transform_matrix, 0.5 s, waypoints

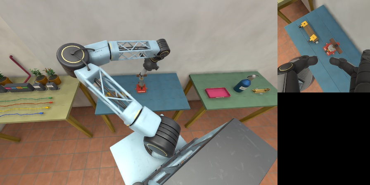R 536 -226 321, 38 17 -91, 41 -91 0, 33, tips 0 -29 158, 30 122 160, 0 27 160, -30 125 157. Camera 3 163 925, 51 -33 -80, -54 -84 0
matrix: 0.827 0.411 0.384 0.536 0.374 -0.912 0.170 -0.226 0.420 0.003 -0.908 0.321; gripper: 0.033; thumb: 0.000 -0.029 0.158; index: 0.030 0.122 0.160; middle: 0.000 0.027 0.160; ring: -0.030 0.125 0.157

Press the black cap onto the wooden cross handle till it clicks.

done
